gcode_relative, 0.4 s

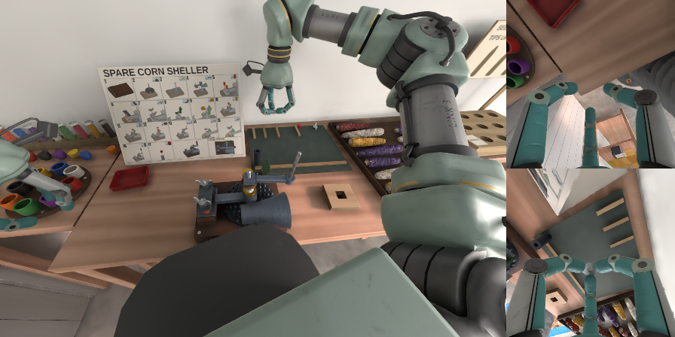R 551 -283 148, 0 0 -100, 29 -96 0, 18, tips 0 -18 132, 14 8 132, -15 8 132. L 395 267 148, 1 0 -100, -27 -96 -1, 45, tips 0 30 146, 27 -15 147, -26 -16 146. Base. Head -22 47. Camera 99 -30 430, 63 -26 -73, -37 -93 0

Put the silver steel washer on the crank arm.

T1 G91 G1 X-70.8 Y51.6 Z12.3 A0.0 B-0.1 C0.5 S2.9
T2 G91 G1 X-0.3 Y0.0 Z0.1 A0.0 B0.0 C0.0 S45.0
